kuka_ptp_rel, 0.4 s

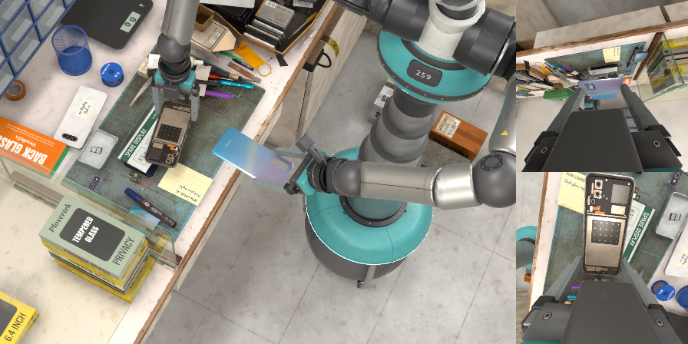R joints -34 116 -31 103 125 -16 -26, 245 -470 85, 12 4 -99, 24 -97 -1, 74. L joints 104 7 -127 102 140 -8 133, 327 -197 221, -7 -74 -67, 100 -9 0, 72. Torso joints 313. Camera 994 47 1728, -39 -16 -91, -46 89 4

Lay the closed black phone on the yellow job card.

R: PTP_REL {A1 8.19, A2 -2.24, A3 -0.64, A4 0.96, A5 -3.31, A6 -7.29, A7 -13.12}
R: GRIP(60.0)
L: PTP_REL {A1 3.43, A2 -2.49, A3 -1.71, A4 -0.11, A5 -2.23, A6 -2.34, A7 5.13}
L: GRIP(69.4)
SET_torso({t1 0.8})
